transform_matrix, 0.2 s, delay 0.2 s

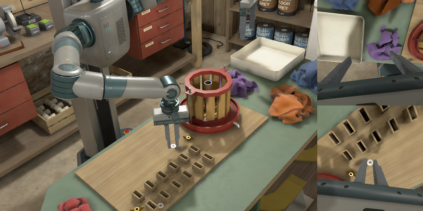R 616 -341 65, 0 0 -100, -83 -56 0, 19. L 666 339 257, 0 0 -100, 0 -100 0, 128. Base. Camera 1143 -1193 967, -46 68 -58, 86 51 -9
right matrix: 0.563 -0.826 0.002 0.616 -0.826 -0.563 0.002 -0.341 0.000 -0.003 -1.000 0.065; gripper: 0.019
left matrix: 1.000 0.000 -0.002 0.666 0.000 -1.000 0.000 0.339 -0.002 0.000 -1.000 0.257; gripper: 0.128
base: 0.000 0.000 0.000

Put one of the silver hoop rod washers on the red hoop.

right matrix: 0.634 -0.773 0.003 0.620 -0.773 -0.634 -0.006 -0.310 0.006 0.001 -1.000 0.164; gripper: 0.000
left matrix: 1.000 0.000 -0.002 0.666 0.000 -1.000 -0.001 0.340 -0.002 0.001 -1.000 0.257
